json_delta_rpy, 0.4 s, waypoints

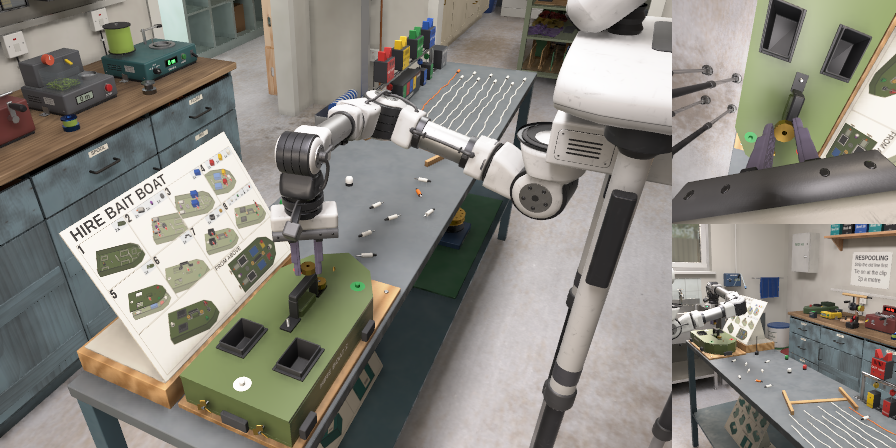R 578 342 180, -1 -1 -100, 86 51 -1, 26. Base. Camera 163 1028 790, 39 -74 -55, -89 -45 -2

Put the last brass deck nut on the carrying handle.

{"arm": {"position": {"x": 8.8, "y": 63.9, "z": -39.6}, "rotation": {"roll": 0.2, "pitch": -0.8, "yaw": 6.8}, "grip": 0.00}, "base": {"forward": 0.0, "left": -0.5, "turn_left": 0.0}}
